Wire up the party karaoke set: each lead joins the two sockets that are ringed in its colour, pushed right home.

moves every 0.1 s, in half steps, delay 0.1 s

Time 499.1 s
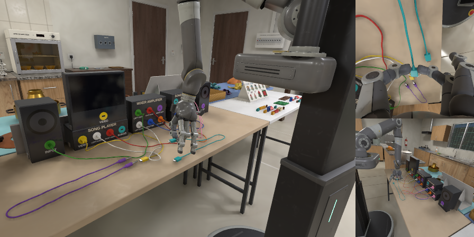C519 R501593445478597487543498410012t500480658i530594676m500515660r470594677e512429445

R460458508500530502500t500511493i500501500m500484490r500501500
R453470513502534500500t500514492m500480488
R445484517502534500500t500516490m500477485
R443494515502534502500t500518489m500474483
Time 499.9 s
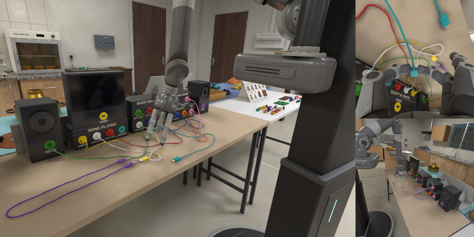C519 R479585452473596502496500400012t500480658i530595676m500516660r470595677e516421441

R447518519504534502500
R449520519502534502500
R451520523502532500500
R453518525504532500500
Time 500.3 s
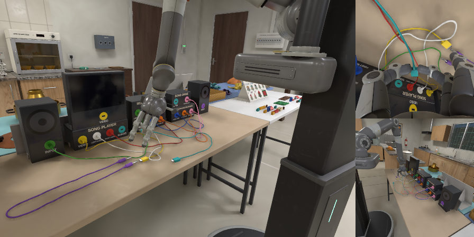C519 R467590456475596510469502405012t500481658i530595676m500516661r470595677e510428436

R453518523504534500500
R453516523504534500500
R453516527504534500500
R456516529502532500500
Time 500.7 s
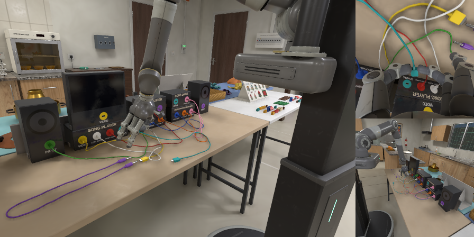C519 R457594462480596518446504416012t500481658i530595676m500516661r470595677e505435431

R459518526502526500500
R466520528502518500500
R475518523
R483514519500502502500t500521485i500499500m500467476r500499500
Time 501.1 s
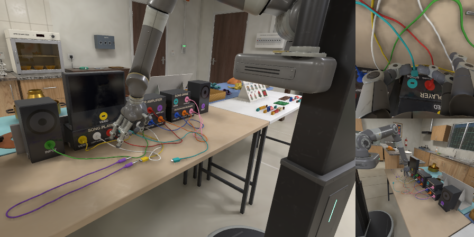C519 R448598468484596522432506427012t500481658i530595676m500516661r470595677e501444429

R485510515t500518487i500496501m500471480r500496501
R489506513t500516491i500493503m500474484r500494502
R490502509t500513493m500479488r500495502
R496502504t500512494i500499500m500480489r500499500
